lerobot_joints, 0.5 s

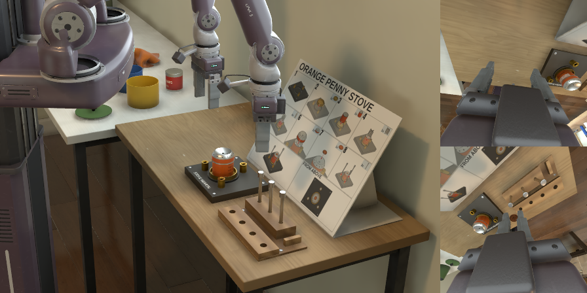R joints -9 42 19 96 -1 23 9, 456 -126 183, 0 -1 -100, 2 -100 1, 18. L joints 10 10 70 93 1 8 15, 320 236 142, 1 0 -100, 44 -90 0, 80. Torso joints 854. Base. Camera 379 -1568 877, -1 90 -44, 100 2 1
{"right_j1.pos": -9.3, "right_j2.pos": 42.1, "right_j3.pos": 18.6, "right_j4.pos": 96.4, "right_j5.pos": -1.5, "right_j6.pos": 23.0, "right_j7.pos": 9.3, "right_grip.pos": 19, "left_j1.pos": 10.4, "left_j2.pos": 9.5, "left_j3.pos": 69.7, "left_j4.pos": 92.8, "left_j5.pos": 0.5, "left_j6.pos": 7.5, "left_j7.pos": 15.4, "left_grip.pos": 86, "t1.pos": 854.1, "forward.pos": 0.0, "left.pos": 0.0, "turn_left.pos": 0.0}

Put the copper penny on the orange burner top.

{"right_j1.pos": -26.7, "right_j2.pos": 43.2, "right_j3.pos": 22.2, "right_j4.pos": 98.3, "right_j5.pos": -0.9, "right_j6.pos": 16.8, "right_j7.pos": 7.2, "right_grip.pos": 13, "left_j1.pos": 10.4, "left_j2.pos": 9.6, "left_j3.pos": 69.7, "left_j4.pos": 92.7, "left_j5.pos": 0.3, "left_j6.pos": 7.5, "left_j7.pos": 15.6, "left_grip.pos": 86, "t1.pos": 854.1, "forward.pos": 0.1, "left.pos": -0.1, "turn_left.pos": 0.0}
